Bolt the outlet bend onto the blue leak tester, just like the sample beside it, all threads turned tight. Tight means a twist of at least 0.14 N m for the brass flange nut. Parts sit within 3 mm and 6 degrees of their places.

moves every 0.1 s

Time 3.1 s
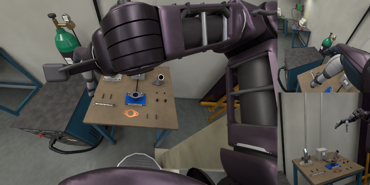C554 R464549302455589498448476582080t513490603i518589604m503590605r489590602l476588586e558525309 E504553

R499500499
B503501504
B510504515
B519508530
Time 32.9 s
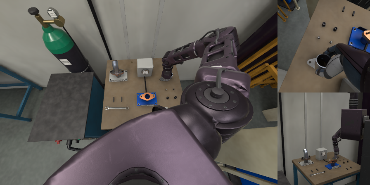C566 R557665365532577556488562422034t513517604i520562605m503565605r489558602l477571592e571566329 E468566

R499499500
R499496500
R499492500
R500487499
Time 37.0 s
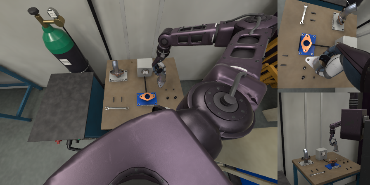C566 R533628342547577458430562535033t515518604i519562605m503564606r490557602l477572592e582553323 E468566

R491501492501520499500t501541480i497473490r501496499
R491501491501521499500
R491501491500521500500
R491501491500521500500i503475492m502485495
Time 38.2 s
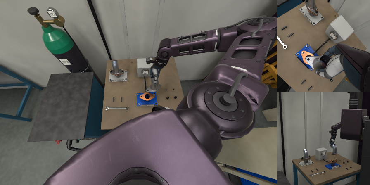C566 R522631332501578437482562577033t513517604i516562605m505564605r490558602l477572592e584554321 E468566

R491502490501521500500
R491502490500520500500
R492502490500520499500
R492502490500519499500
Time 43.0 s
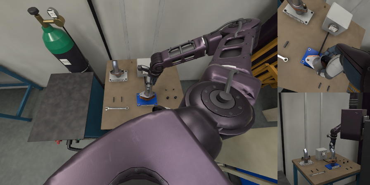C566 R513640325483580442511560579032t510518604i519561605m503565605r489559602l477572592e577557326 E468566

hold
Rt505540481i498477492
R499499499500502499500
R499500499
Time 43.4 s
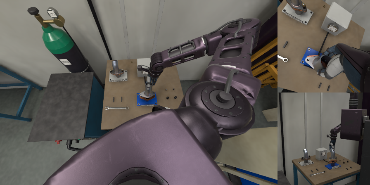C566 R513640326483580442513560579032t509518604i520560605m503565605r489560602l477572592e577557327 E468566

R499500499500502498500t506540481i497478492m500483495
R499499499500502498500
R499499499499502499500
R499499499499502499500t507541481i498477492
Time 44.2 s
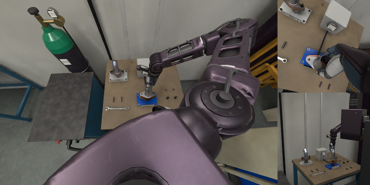C566 R513640325483580442516560578032t513518604i519561605m502564605r489558602l477572592e576558327 E468566

R500503499
R499504499
Rt503541480m502485496
hold
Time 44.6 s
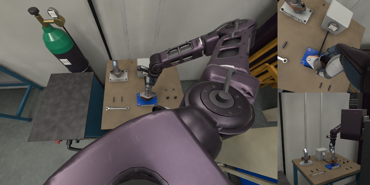C566 R513642326482580442515560578032t514517604i519561605m503563605r489557601l477572592e576558328 E468566

hold
R502497499
R501493499
R501491499
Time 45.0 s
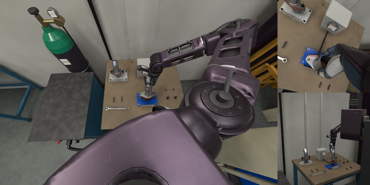C566 R514640326483580442515560578032t513518604i519561605m503564606r489558602l477572592e577558327 E468566

R499490499
R499491499
R498492499
hold
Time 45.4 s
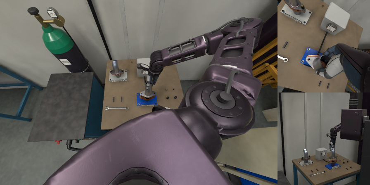C566 R513637326483580442515560578032t513518604i519561605m503564606r489558602l477572592e578557326 E468566

hold
hold
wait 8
R500500499500499501500
R500501499501498501500
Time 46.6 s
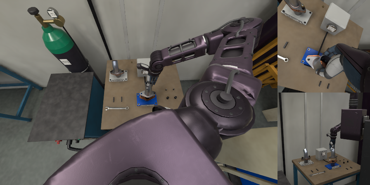C566 R513637326482580442514560578032t513518604i519561605m503564606r489558602l477572592e578557326 E468566

R500501499501497501500
R499501499500497501500
R499502500
R499502499500499500500
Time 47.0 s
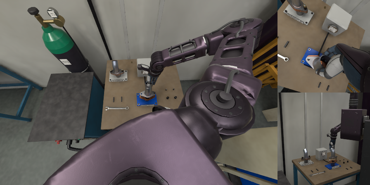C566 R513639326483580442511560579032t513518604i519561605m503564606r489558602l477572592e578557326 E468566

hold
hold
hold
R499500500500499500500
R499501500
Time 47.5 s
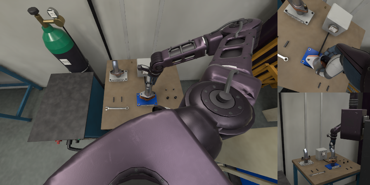C566 R513639326484580442510560579032t513518604i519561605m503564606r489558602l477572592e578557326 E468566

R500501500
R500502499
R500502499t502541480i498476491
R499502499
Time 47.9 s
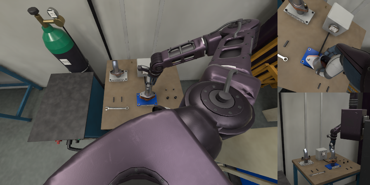C566 R514640326484580442510560579032t513518604i519561605m503564606r489558602l477572592e577558326 E468566

R499502499
R499503499
hold
R500503498
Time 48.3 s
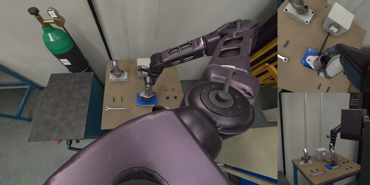C566 R513641326484580442510560580032t513517604i519561605m503564605r489557601l477572592e577558327 E468566

hold
hold
R501498498
R501494498
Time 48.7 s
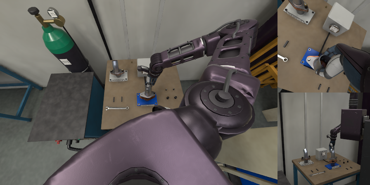C566 R513641326484580442510560580032t513517604i519561605m503564605r489557601l477572592e577558327 E468566

R501491499
R500490499
R499491499
R498493499
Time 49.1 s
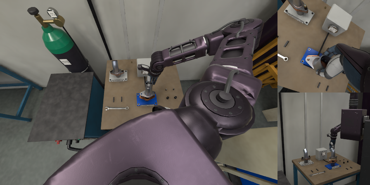C566 R514638326484580442510560580032t512518604i520561605m503564606r489558602l477572592e578557326 E468566

hold
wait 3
R499498499
hold
hold
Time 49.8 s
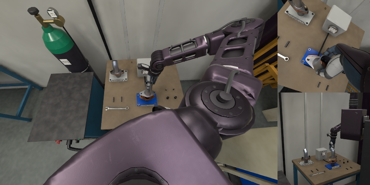C566 R513637326484580442510560579032t512518604i520561605m503564606r489558602l477572592e578557326 E468566

Rt505541480i497476491m501484495r502494499
hold
hold
hold
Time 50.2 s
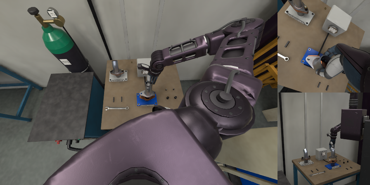C566 R513637326484580442510560580032t513517604i517561605m503564606r490558602l477572592e578557326 E468566

R499501499
R499503499499501499500
R499503498499502499500
R499503498
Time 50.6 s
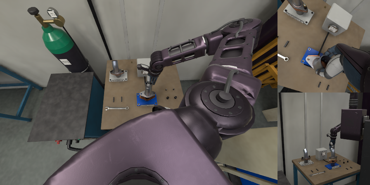C566 R513639325484579441511560579032t513517604i517561605m503564606r490558602l477572592e578557326 E468566

R500502499500501499500
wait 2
R499498499
hold
R499499499500499500500
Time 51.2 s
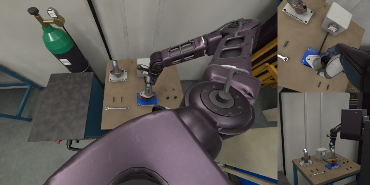C566 R513639325484579442512560579032t513517604i517561605m503564606r490558602l477572592e577558326 E468566

hold
R498500500499498500500
hold
hold
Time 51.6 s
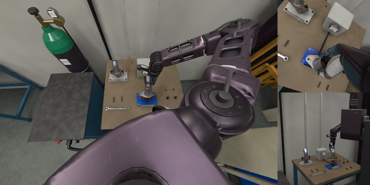C566 R513639326485579440510561578032t513517604i517561605m503564606r490558602l477572592e577558327 E468566

R499499499
hold
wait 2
R500499499501499499500
R500500499
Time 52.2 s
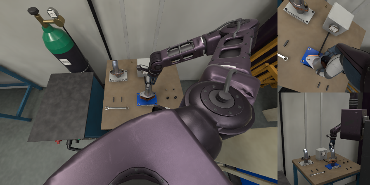C566 R513640326486580441510560579032t513517604i517561605m503564606r490558602l477572592e577558327 E468566

hold
hold
hold
R500500499500501500500
R500502499500501501500
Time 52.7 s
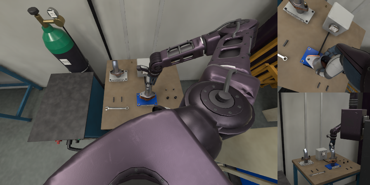C566 R513640326485580441511560579032t513517604i517561605m503564606r490558602l477572592e577558327 E468566

R500503499
R499504499
Rr500493498
hold
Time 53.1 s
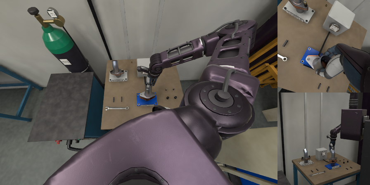C566 R513642326485579441510560579032t513518604i517561605m503564606r490558602l477572592e576559327 E468566

hold
R500501499
R500504499
R499507499
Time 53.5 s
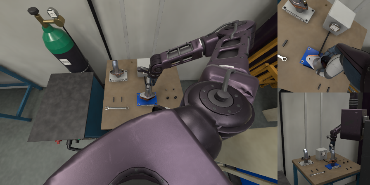C566 R514643326485580441510560579032t513518604i517561605m503564606r489558602l477572592e576559327 E468566

R499509499
R499509499
R500509499e495501503
R500506499
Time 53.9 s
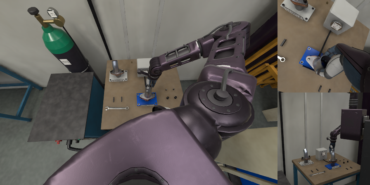C566 R513647326485579441510560579032t513518604i517561605m503564606r489558602l477572592e574561328 E468566

R499504499
R499502499
R499501499
Rt503541481i500476492
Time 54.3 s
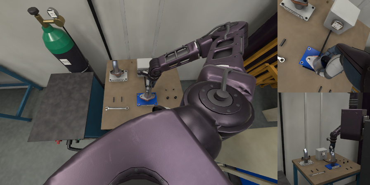C566 R513649325485579441510560579032t513518604i517561605m503564606r489558602l477572592e574561329 E468566

hold
hold
R500500499t500523494i499487497m501492498r501497499
Rt501500500i499500500m500499500r500499500
Rt500498500i499502500m500502500r500502500
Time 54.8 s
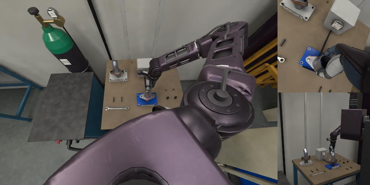C566 R513649326485579441510560579035t513515605i518562605m503565606r489558602l477572592e574561329 E468566

Rt500497499i499504500m500504500r500505500l500502500
Rt500489499i499510500m500510500r500513500l500508498
Rt500477499i500524499m500521499r500521500l500514494
Rt500481500i500517500m500516499l500512494
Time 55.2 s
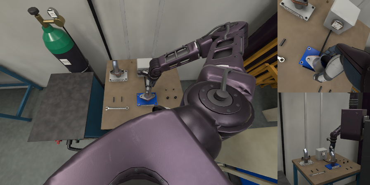C566 R514649326485579441510560579068t513499604i517580606m503580606r489575603l477581589e574561329 E468566

Rt500490500m500508499r500513499l500509496
Rl500504498
Rl499500500
Rt500501500r500501500l500497501
Rl500498501
hold
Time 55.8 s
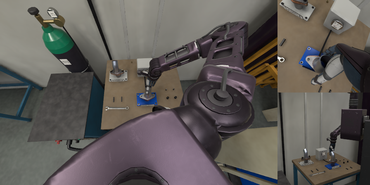C566 R514649326485579441510560579076t513495604i517584605m503584605r489584602l476584588e574561329 E468566

R499499500
R499498500
R500496502
R501492504
R502488508
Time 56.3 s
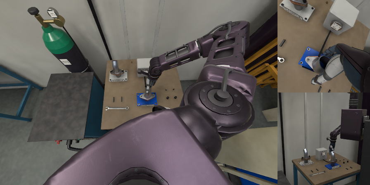C566 R514647327485579441510560579076t513495604i517584605m503584605r489584602l476584588e574560328 E468566

R502483511
R503479513
R503477513
R502477511
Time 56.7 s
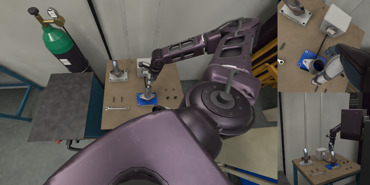C566 R515640332485580441510560579076t513495604i517584605m503584605r489584602l476584588e577557327 E468566

R501480509
R501486506
R501492503
hold
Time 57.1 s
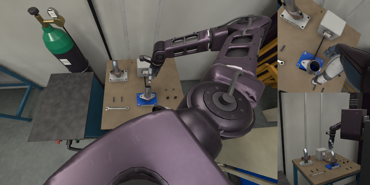C566 R516634335485579441510560579076t513495604i517584605m503584605r489584602l476584588e579555325 E468566

hold
hold
Rm500499500l500499500
Rt500499500i499502500m500488499r500493501l500498501
Rt499497500i497504499m501464486r500475496l501485504
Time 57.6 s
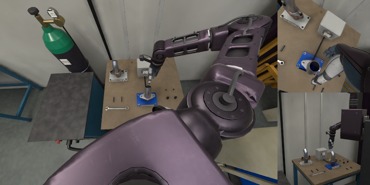C566 R516633335485579441510560579073t513494604i517585605m503576604r489580602l476582588e579555325 E468566

R499499500t500495500i496504499m501459470r502453474l505460497
Rt500496499i497503499m501469461r502460459l506451475
Ri498502499r502478463l504468460
R499500499l501489469
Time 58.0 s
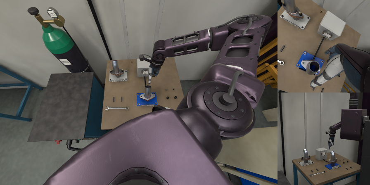C566 R516633335485579441510560579060t513490603i513588604m505537565r491534562l482531559e579554325 E468566

Rm501499496l500501486
Rl500501496
Rr500500498l500501497
Rt500503501i500498501r500501497
R502499498501499501500t500517502i500488501l501500499
